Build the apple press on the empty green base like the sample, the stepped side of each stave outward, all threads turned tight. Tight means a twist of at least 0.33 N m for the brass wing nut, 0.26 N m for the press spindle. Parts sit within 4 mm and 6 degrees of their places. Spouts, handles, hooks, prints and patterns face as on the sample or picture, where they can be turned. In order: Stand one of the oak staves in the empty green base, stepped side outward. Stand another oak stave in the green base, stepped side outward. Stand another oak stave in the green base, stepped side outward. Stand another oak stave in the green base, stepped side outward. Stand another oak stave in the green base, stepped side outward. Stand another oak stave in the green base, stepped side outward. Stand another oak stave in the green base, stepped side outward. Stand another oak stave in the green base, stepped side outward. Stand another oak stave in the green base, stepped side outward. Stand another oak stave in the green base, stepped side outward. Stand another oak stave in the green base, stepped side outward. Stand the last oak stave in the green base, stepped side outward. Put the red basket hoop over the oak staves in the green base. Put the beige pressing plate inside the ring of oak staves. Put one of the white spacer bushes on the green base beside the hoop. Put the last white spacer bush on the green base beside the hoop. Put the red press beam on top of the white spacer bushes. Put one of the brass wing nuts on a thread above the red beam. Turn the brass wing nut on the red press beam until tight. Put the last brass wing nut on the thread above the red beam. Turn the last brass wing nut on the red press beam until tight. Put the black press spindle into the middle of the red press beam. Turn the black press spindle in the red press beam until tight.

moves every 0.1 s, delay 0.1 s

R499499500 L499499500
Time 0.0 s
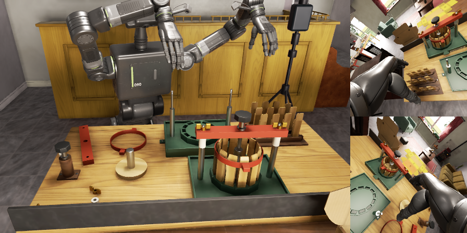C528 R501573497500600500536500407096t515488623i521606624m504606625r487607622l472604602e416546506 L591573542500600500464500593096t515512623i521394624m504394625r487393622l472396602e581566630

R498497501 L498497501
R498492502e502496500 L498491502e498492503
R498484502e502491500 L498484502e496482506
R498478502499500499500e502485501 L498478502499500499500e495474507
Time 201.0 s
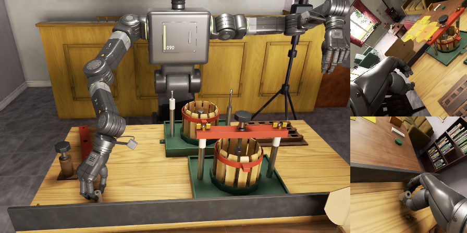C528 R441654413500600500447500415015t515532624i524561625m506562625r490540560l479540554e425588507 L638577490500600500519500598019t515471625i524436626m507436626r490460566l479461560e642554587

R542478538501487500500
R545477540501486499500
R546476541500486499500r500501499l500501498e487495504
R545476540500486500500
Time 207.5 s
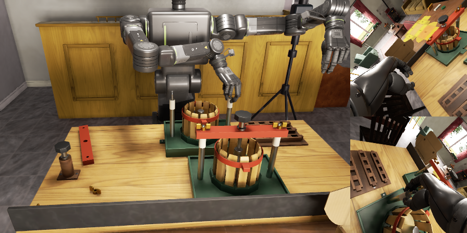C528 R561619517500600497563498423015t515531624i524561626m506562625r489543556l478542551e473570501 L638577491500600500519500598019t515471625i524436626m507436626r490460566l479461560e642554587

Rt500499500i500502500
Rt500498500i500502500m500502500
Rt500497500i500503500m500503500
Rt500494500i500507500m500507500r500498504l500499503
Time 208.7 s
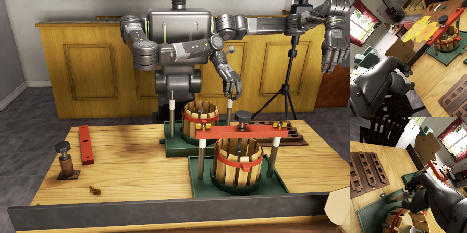C528 R561614517500600497563498423032t515523624i524570626m506570625r490541564l478540558e473568501 L638577491500600500519500598019t515471625i524436626m507436626r490460566l479461560e642554587

R487466497500497500500e489469495
R476474493500494500500t500495500i500505500m500506500r500499501e475469493
R464487489500492500500t500489500i500511500m500511500l500499501e458486491
R452500486501489500500t500489500i500511500m500511500e444501493
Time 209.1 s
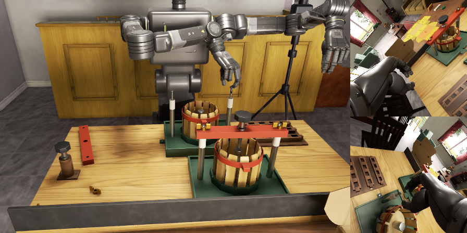C528 R556601515500600497566498425034t515523624i524571626m507571625r490540565l479540559e467557499 L638577491500600500519500598019t515471625i524436626m507436626r490460566l479461560e642553587

R445513484501488500500m500507500e431511496
R442519483500487500500
R441523483500487500500
R442521484501487500500
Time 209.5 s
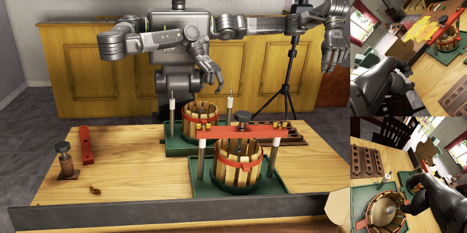C528 R534605509501600497578498437055t515512624i524582626m506582625r490540566l478539560e440560497 L638577490500600500519500598019t515471625i524436626m507436626r490460566l479461560e642554587

R442522484501487501500e429506525
R442521483500487501500
R442521483500487500500
R441522484501486500500
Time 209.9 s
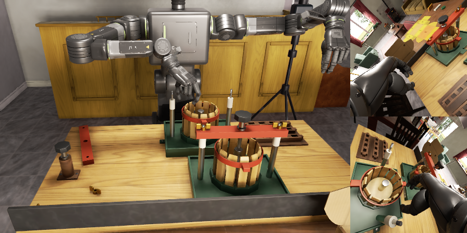C528 R511614502501600498588499453056t515512624i524582626m506582625r490540566l478539560e409564507 L638577491500600500519500598019t515471625i524436626m507436626r490460566l479461560e642554587

R440522486500486500500
R439522490500486500500
R439522494500486501500
R440522498500486501500
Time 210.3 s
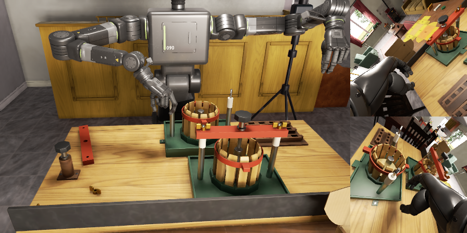C528 R486624496501600499596498471056t515512624i524582626m506582625r490540566l478539560e388565524 L638577491500600500519500598019t515471625i524436626m507436626r490460566l479461560e642554587

R441521502500486501500
R440522505500486500500e478498537
R439522507500486500500
R439522509500486501500
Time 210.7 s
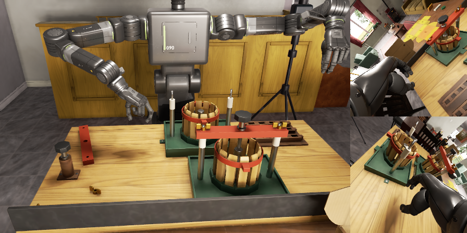C528 R462633496501600500599499490056t515512624i524582626m506582625r490540566l478539560e377565540 L638577491500600500519500598019t515471625i524436626m507436626r490460566l479461560e642554587

R440522509500486501500
R441521508500486500500
R441521508500486500500
R440522508500486501500
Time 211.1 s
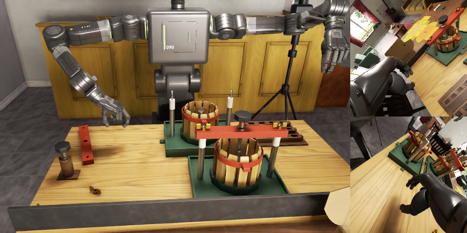C528 R437642500501600500600499509056t515512624i524582626m506582625r490540566l478539560e372565552 L638577491500600500519500598019t515471625i524436626m507436626r490460566l479461560e642554587

R440522508500486501500
R445520507500487501500
R453518506500489501500
R467517504500492501500
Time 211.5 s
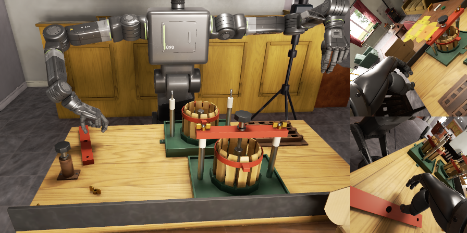C528 R412651503501600500596499528056t515512624i524582626m506582625r490540566l478539560e371565556 L638577491500600500519500598019t515471625i524436626m507436626r490460566l479461560e642554587

R481518502
R493514501
R498507500e501500496
R500501500500499500500e501498496
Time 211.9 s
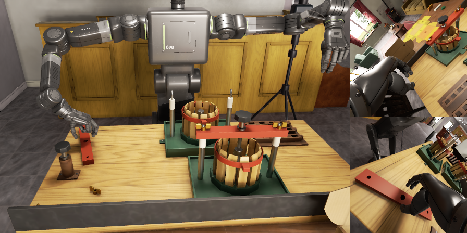C528 R403658504500600500594500534056t515512624i524582626m506582625r490540566l478539560e371568554 L638577491500600500519500598019t515471625i524436626m507436626r490460566l479461560e642554587

hold
R500499500500500500500
R500501500
R500509499
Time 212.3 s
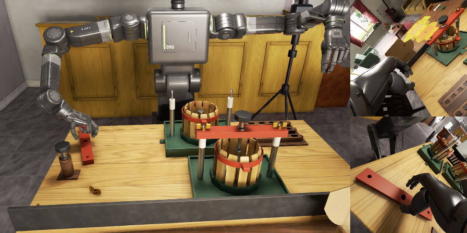C528 R403659504500600500594500535056t515512624i524582626m506582625r490540566l478539560e372567554 L638577491500600500519500598019t515471625i524436626m507436626r490460566l479461560e642553587

R500517499
R500519499
R500516499t500504500i500498500m500497500
R500509500t500506500i500495500m500495500
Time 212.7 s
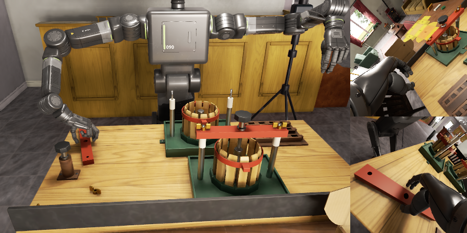C528 R403664504500600500594500535056t515512624i524582626m506582625r490540566l478539560e373570551 L638577491500600500519500598019t515471625i524436626m507436626r490460566l479461560e642553587

Rm500495500
Rt500504500i500494500m500495500
Rt500504500i500494500m500495500
Rt500504500i500494500m500495500
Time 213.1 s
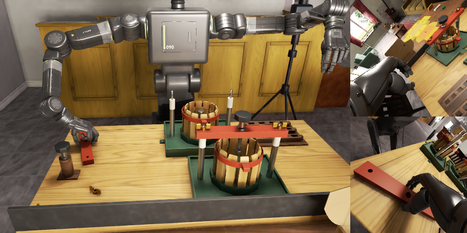C528 R403667504500600500594500535044t515517624i524577626m506576625r490540566l478539560e373571550 L638577491500600500519500598019t515471625i524436626m507436626r490460566l479461560e642553587

Rt500504500i500494500m500495500
Rt500504499i499497499m500498499
Rt501512498i499494498m500495498r500500498l501501498
Rt501520495i498490497m500491496r500500497
Rt501521495i499489498m500490497l501501497
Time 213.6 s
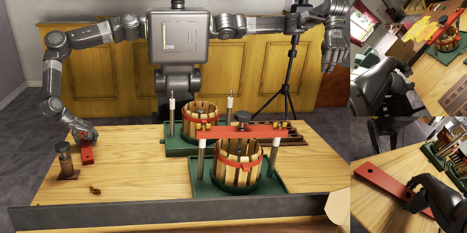C528 R403667504500600500594500535038t515520624i524573625m506573625r490540565l479539559e373571550 L638577491500600500519500598019t515471625i524436626m507436626r490460566l479461560e642553587

R500493500t502521495i499488498m499489497r500500497
R501486500500499500500r500500497l501500498
R506477500500498500500l500500498
R513468500500496500500r500500497l500500498
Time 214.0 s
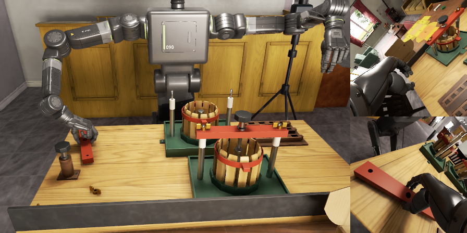C528 R403664504500600500594500535037t515520624i524572626m506572625r490540561l479540556e373570551 L638577491500600500519500598019t515471625i524436626m507436626r490460566l479461560e642553587

R525461502500493500500
R534459503500491500500m500490497r500501497l500501498
R541456503500489500500
R543454503500488500500
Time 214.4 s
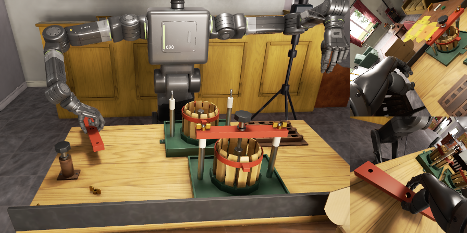C528 R414649505500600500589500545037t516520624i524572626m506572625r490541558l478541553e371566554 L638577491500600500519500598019t515471625i524436626m507436626r490460566l479461560e642553587

R544453503501487500500t501522495r500501498l500501498e504494486
R545453503501487500500e506493481
R545452504500487499500e508492478
R544452504500487499500r500502499
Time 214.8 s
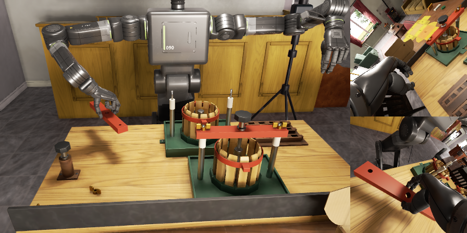C528 R432630506499600500579501561037t515520624i524572626m506572625r490542556l478542551e373563549 L638577491500600500519500598019t515471625i524436626m507436626r490460566l479461560e642554587

R544452504500487499500
R545453503500487500500
R546455503501487500500
R548458504501486500500
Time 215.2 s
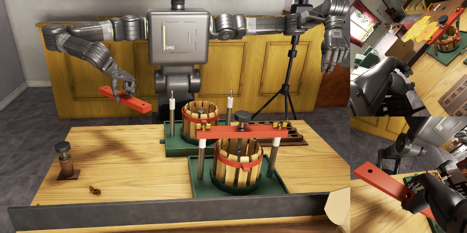C528 R451611508500600499566501575037t515520624i524572626m506572625r490543555l478542551e378560538 L638577491500600500519500598019t515471625i524436626m507436626r490460566l479461560e642554587

R552464504500485499500e534488456
R556471505500484499500e542486454
R559480505500483499500e552489453
R561487506500482500500e558493456
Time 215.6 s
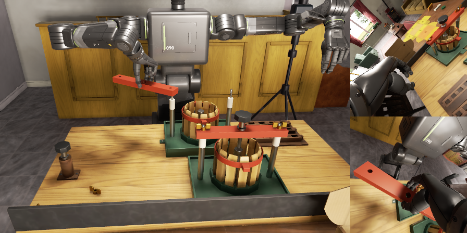C528 R473598510500600500548500588037t515520624i524572626m506572625r490543555l478542551e393555519 L638577490500600500519500598019t515471625i524436626m507436626r490460566l479461560e642554587

R562494506500482500500e565496460
R563498506500482499500e569498466
R562500506500482499500e572499473
R560500506500482499500e572499481
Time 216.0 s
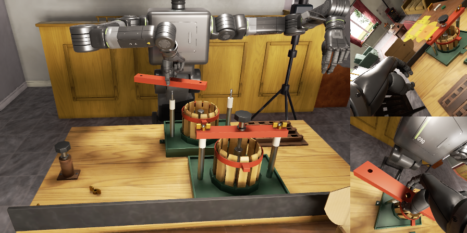C528 R500596512499600500524500597037t515520624i524572626m506572625r490543555l478542551e419553502 L638577490500600500519500598019t515471625i524436626m507436626r490460566l479461560e642554587

R557500506499483499500e571499487
R550500506499485499500e564499495
R541499505500487499500e553499499
R529500504500491499500e540499502
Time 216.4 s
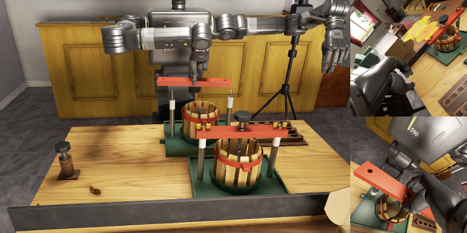C528 R523597514500600500500500600037t515520624i524572626m506572625r490543555l478542551e448553497 L638577490500600500519500598019t515471625i524436626m507436626r490460566l479461560e642554587

R516504503499495499500
R507508502499497500500
R501505501
R499500501500500499500
